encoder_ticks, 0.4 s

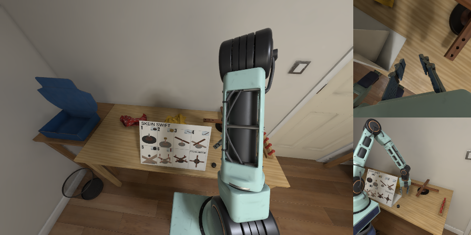R joints -12 38 -37 127 -111 -37 54, 423 -80 118, 14 18 -97, 72 -69 -3, 48. Torso joints 393. Base. Camera -1 144 780, 68 8 -72, 11 -99 0
1910,2485,1626,3492,780,1624,2667,48,393,0,0,2048

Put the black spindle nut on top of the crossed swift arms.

1851,2472,1652,3606,731,1766,2479,48,393,0,0,2048
